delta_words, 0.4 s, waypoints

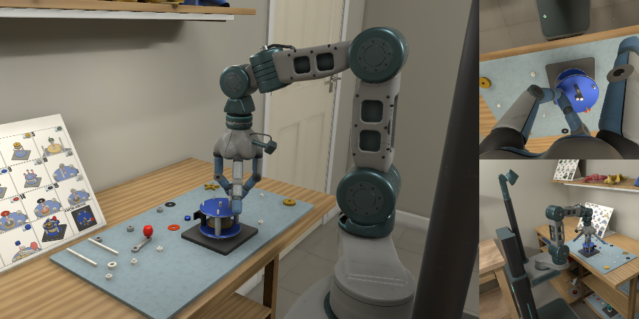R 3 393 910, -1 100 0, -100 -1 -1, 0, tips 0 -8 157, 124 0 139, 0 8 157, -124 0 138. Base. Camera 507, 1 32 95, 100 -2 0

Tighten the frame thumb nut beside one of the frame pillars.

R right 1 down 2 near 1 cw 57t500513493i488500509m500479487r512500509 B500500500
